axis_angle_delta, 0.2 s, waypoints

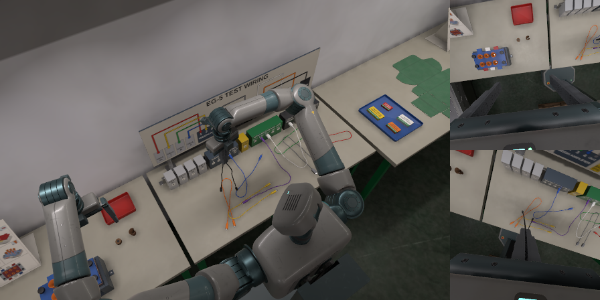R 495 16 422, 0 0 -100, 19 -98 0, 2. L 428 552 542, 0 0 -100, 0 -100 0, 128. Base. Camera -135 354 1513, 50 -28 -82, -53 -85 -4

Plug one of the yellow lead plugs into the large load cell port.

right position: 0.0 -0.1 0.0; gripper: 0.0
left position: 0.0 0.0 0.0
base: 0.0 0.0 0.0
